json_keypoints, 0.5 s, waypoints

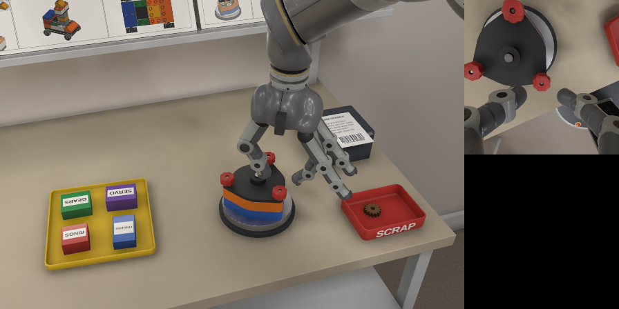R 534 189 939, 0 0 -100, -42 -91 0, 35, tips 0 -30 175, 30 114 166, 0 29 178, -30 111 168. Base. Camera -134 397 1514, 78 -14 -61, -18 -98 0
{"arm": {"points": [534.3, 188.6, 1058.9, 546.0, 214.1, 939.0, 522.8, 163.8, 938.8], "thumb": [0.0, -29.9, 175.4], "index": [30.3, 114.4, 165.8], "middle": [0.0, 28.8, 178.0], "ring": [-30.3, 110.8, 168.3]}, "base": [0.0, 0.0, 0.000]}

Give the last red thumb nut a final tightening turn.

{"arm": {"points": [520.7, 194.1, 1145.1, 548.9, 246.5, 1024.9, 491.3, 141.4, 1025.3], "thumb": [0.0, -62.8, 175.6], "index": [30.3, 124.2, 157.9], "middle": [0.0, 60.2, 178.2], "ring": [-30.3, 124.2, 157.5]}, "base": [0.1, 0.0, 0.000]}
